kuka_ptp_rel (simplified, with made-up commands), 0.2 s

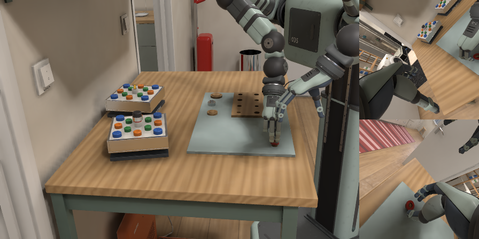R joints 111 -15 62 105 40 23 -23, 359 175 42, 0 -1 -100, 65 76 0, 33, tips 13 16 104, 20 62 105, 6 62 105, -8 34 56. L joints 143 0 -59 124 -68 -7 -49, 415 340 182, 1 0 -100, -90 44 -1, 81, tips 13 10 103, 18 -89 104, 3 -89 105, -11 -90 102. Torso joints 735. Base. Camera 1006 1014 563, -35 -84 -40, -91 41 -5

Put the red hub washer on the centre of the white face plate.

R: PTP_REL {A1 -1.49, A2 -0.73, A3 -1.42, A4 -0.54, A5 -0.93, A6 1.33, A7 -0.42}
R: GRIP(31.2)
R: SET_middle({middle_x 0.0, middle_y -2.1, middle_z 0.0})
